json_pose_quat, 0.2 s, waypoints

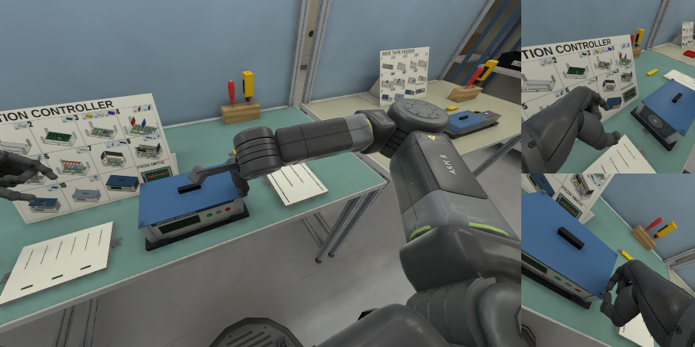R 425 -114 109, -2 -4 -100, 100 1 -2, 0, tips 18 36 106, 19 55 108, 7 44 66, -10 41 59, -21 41 54. L 546 315 175, -22 -61 -77, -94 33 0, 30, tips 15 -15 124, 15 -78 126, 6 -44 74, -10 -40 66, -22 -38 59. Base. Camera 99 -30 502, 65 -29 -70, -38 -92 2
{"right": {"position": [0.425, -0.114, 0.109], "rotation": [0.007, 0.704, 0.710, -0.022], "gripper": 0.000, "thumb": [0.018, 0.036, 0.106], "index": [0.019, 0.055, 0.108], "middle": [0.007, 0.044, 0.066], "ring": [-0.010, 0.041, 0.059], "little": [-0.021, 0.041, 0.054]}, "left": {"position": [0.546, 0.315, 0.175], "rotation": [0.280, 0.542, -0.767, 0.196], "gripper": 0.030, "thumb": [0.015, -0.015, 0.124], "index": [0.015, -0.078, 0.126], "middle": [0.006, -0.044, 0.074], "ring": [-0.010, -0.040, 0.066], "little": [-0.022, -0.038, 0.059]}, "base": [0.000, 0.000, 0.000]}

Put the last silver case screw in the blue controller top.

{"right": {"position": [0.425, -0.114, 0.105], "thumb": [0.018, 0.038, 0.105], "index": [0.019, 0.052, 0.106], "ring": [-0.010, 0.040, 0.060], "little": [-0.021, 0.040, 0.054]}, "left": {"position": [0.546, 0.315, 0.174], "rotation": [0.279, 0.544, -0.767, 0.194], "gripper": 0.031, "middle": [0.006, -0.044, 0.073], "little": [-0.021, -0.039, 0.059]}}
